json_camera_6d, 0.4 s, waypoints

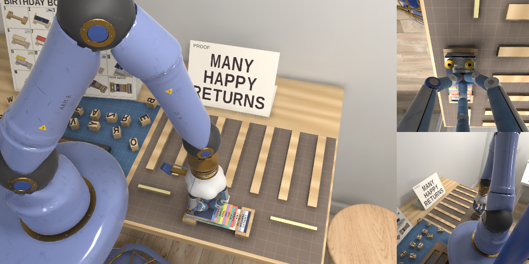R 23 169 939, 6 62 78, 73 -56 39, 6, tips 0 -11 146, 10 6 146, -10 6 146. Base. Camera 896, -7 -62 -78
{"arm": {"position": [0.023, 0.169, 0.939], "rotation": [-0.680, -0.545, 0.490, 0.730, -0.563, 0.387], "gripper": 0.006, "thumb": [0.000, -0.011, 0.146], "index": [0.010, 0.006, 0.146], "middle": [-0.010, 0.006, 0.146]}, "base": [0.000, 0.000, 0.000]}

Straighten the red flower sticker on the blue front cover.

{"arm": {"position": [0.023, 0.170, 0.940], "rotation": [-0.679, -0.546, 0.490, 0.731, -0.563, 0.386], "gripper": 0.000, "thumb": [0.000, -0.004, 0.146], "index": [0.004, 0.002, 0.147], "middle": [-0.004, 0.002, 0.147]}, "base": [0.000, 0.000, 0.000]}
